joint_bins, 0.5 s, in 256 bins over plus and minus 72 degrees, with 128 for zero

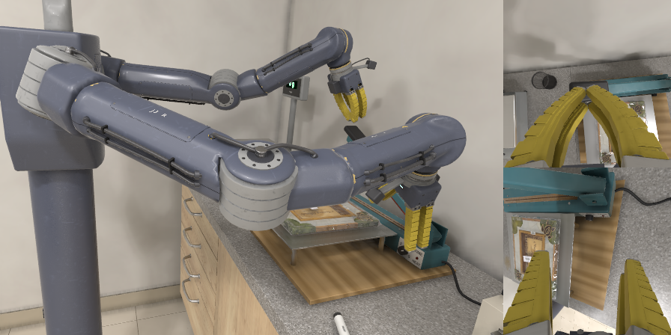R joints 68 52 -56 69 -119 100 163, 710 -435 152, 21 40 -89, 3 -92 -40, 110. L joints 82 -17 -29 43 53 -120 -106, 832 -73 323, 49 2 -87, 4 -100 0, 0. Camera 145 -1006 479, 34 89 -29, 94 -33 7

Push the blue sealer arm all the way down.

128 128 128 127 128 128 128 255 125 130 123 119 122 146 119 0
